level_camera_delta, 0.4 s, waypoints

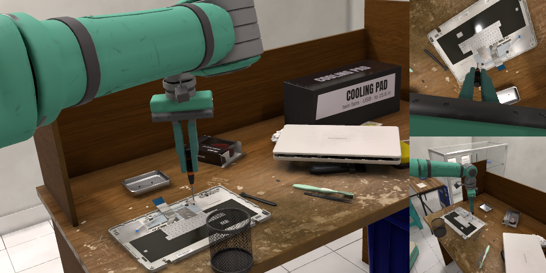R -78 465 1040, 0 100 3, -100 0 4, 14. Camera 1323, -3 36 93, 100 9 0

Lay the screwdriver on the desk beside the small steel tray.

R498475511509562503499
